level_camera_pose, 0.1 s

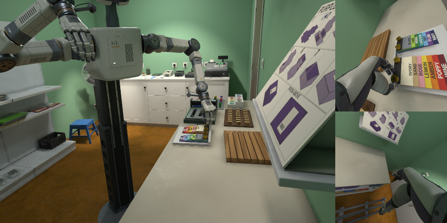R -282 35 776, 0 100 0, 64 0 -77, 96, tips 15 -12 123, 21 106 124, 4 106 125, -13 107 122, -28 104 102. L 227 494 1341, 0 100 -1, -30 1 95, 30, tips 15 -25 124, 24 -69 125, 6 -69 125, -10 -40 66, -22 -39 59. Base. Camera 559, -1 29 96, 100 5 0
R429509444500600500564500423096t500500500i500500500m500500500r500500500l500500500 L557623585500600499470501595030t500500500i500500500m500500500r500500500l500500500 B500500500

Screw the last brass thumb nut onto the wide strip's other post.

L557624585500600500428500570029
